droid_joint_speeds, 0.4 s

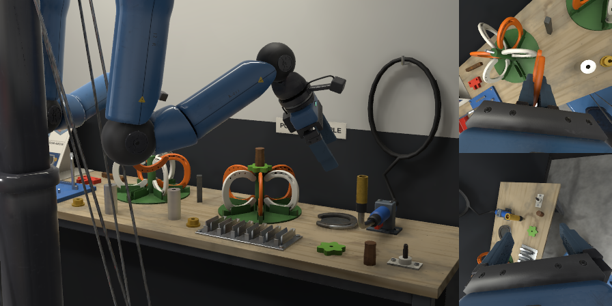R joints 14 -17 137 0 -85 -143, 418 -301 271, 55 -14 -83, -68 -66 -34, 94. L joints 23 -18 124 -1 -81 133, 382 350 181, 38 18 -91, -34 -89 -32, 13. Torso joints 845. Base. Camera -567 -1189 544, 62 76 -21, 77 -63 -1

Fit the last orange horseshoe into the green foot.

[0.00, 0.00, 0.00, 0.00, 0.00, 0.00, 0.00, 0.42, 0.52, -0.54, 0.00, -0.37, 0.57, 1.00, 0.000, 0.000, 0.000, 0.000]
